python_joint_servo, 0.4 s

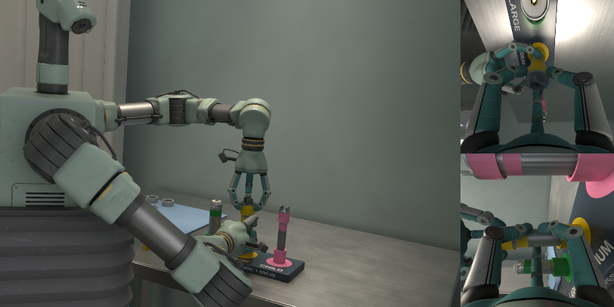R joints 51 19 -89 102 -31 -46 -42, 540 135 100, 71 71 0, -35 36 -86, 26, tips 0 -17 143, 12 3 142, -29 15 147. L joints 95 31 -90 93 -122 112 97, 533 146 165, 1 -1 -100, 32 95 0, 35, tips 0 25 146, 23 -13 146, -22 -12 146. Torso joints 435. Base. Camera 33 -1167 520, 31 94 -16, 95 -30 8
right.servo_j([0.892, 0.327, -1.555, 1.780, -0.549, -0.796, -0.736])
right.gripper.move(0.026)
right.move_thumb(0.000, -0.017, 0.143)
right.move_index(0.012, 0.003, 0.142)
right.move_middle(-0.029, 0.015, 0.147)
left.servo_j([1.663, 0.538, -1.573, 1.618, -2.136, 1.956, 1.687])
left.gripper.move(0.035)
left.move_thumb(0.000, 0.025, 0.146)
left.move_index(0.023, -0.013, 0.146)
left.move_middle(-0.022, -0.012, 0.146)
torso.move(0.435)
base.move(0.000, 0.000, 0.000)

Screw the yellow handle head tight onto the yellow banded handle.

right.servo_j([0.892, 0.326, -1.555, 1.780, -0.550, -0.795, -0.735])
right.gripper.move(0.011)
right.move_thumb(-0.002, -0.008, 0.139)
right.move_index(0.000, 0.016, 0.139)
right.move_middle(0.007, -0.009, 0.122)
left.servo_j([1.739, 0.540, -1.691, 1.624, -2.012, 1.832, 0.732])
left.gripper.move(0.020)
left.move_thumb(0.000, 0.015, 0.143)
left.move_index(0.010, -0.006, 0.141)
left.move_middle(-0.010, -0.006, 0.141)
